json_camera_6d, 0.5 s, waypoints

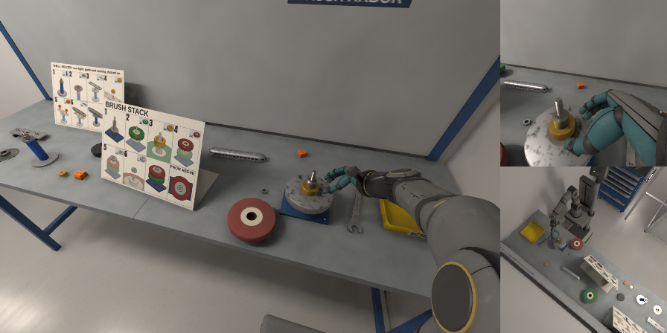R 227 53 648, -63 43 65, 37 -57 73, 44, tips 12 11 104, 18 68 105, 3 68 105. Base. Head 16 43. Camera 624, 0 -73 -68
{"arm": {"position": [0.227, 0.053, 0.648], "rotation": [-0.685, -0.701, -0.200, 0.371, -0.572, 0.732], "gripper": 0.044, "thumb": [0.012, 0.011, 0.104], "index": [0.018, 0.068, 0.105], "middle": [0.003, 0.068, 0.105]}, "base": [0.000, 0.000, 0.000], "head": [0.272, 0.747]}

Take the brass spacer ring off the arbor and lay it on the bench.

{"arm": {"position": [0.222, 0.040, 0.661], "rotation": [-0.738, -0.626, -0.252, 0.313, -0.649, 0.694], "gripper": 0.044, "thumb": [0.013, 0.011, 0.104], "index": [0.018, 0.068, 0.105], "middle": [0.003, 0.067, 0.105]}, "base": [0.000, 0.000, 0.000], "head": [0.269, 0.747]}
